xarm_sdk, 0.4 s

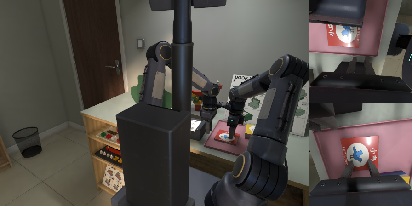R 486 -44 36, 0 3 -100, 100 2 0, 44. L 423 60 64, 0 -3 -100, -100 -3 0, 24. Base. Camera -450 -206 579, 76 53 -37, 56 -83 -4
right.set_servo_cartesian([486.4, -43.7, 35.9, -179.9, -1.7, 91.2])
right.set_gripper_position(336)
left.set_servo_cartesian([423.3, 60.2, 64.2, -180.0, -2.0, -88.4])
left.set_gripper_position(182)
base.move(0.0, 0.0, 0.0)

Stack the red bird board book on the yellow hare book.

right.set_servo_cartesian([486.0, -43.4, 44.7, -179.9, -1.7, 91.3])
left.set_servo_cartesian([429.7, 59.4, 65.8, -180.1, -2.0, -88.4])
base.move(-0.1, -0.2, 0.0)
